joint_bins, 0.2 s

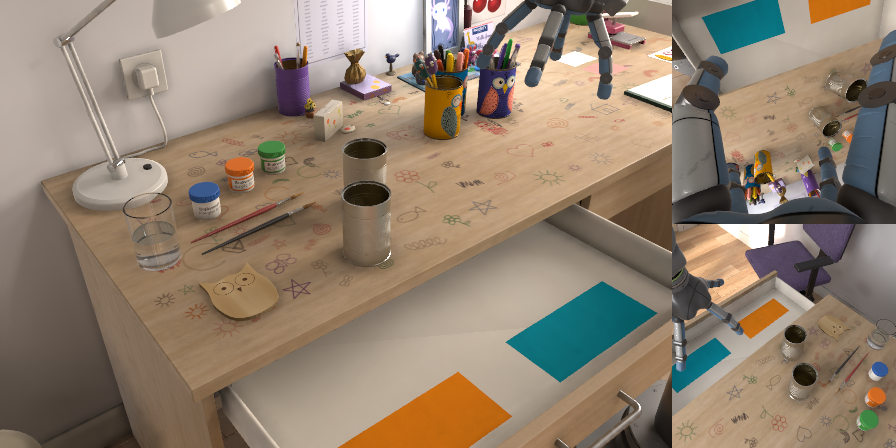R joints -32 -48 -80 104 131 -75 -114, 137 -456 264, 15 -17 -97, -28 -95 12, 150, tips 0 -85 147, 113 0 131, 0 85 147, -113 0 131. Camera 1064 -589 625, -81 -15 -56, -16 99 -3

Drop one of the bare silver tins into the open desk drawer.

130 113 130 131 110 136 145 227 128 136 128 128 128 128 128 120 128 128 128 128
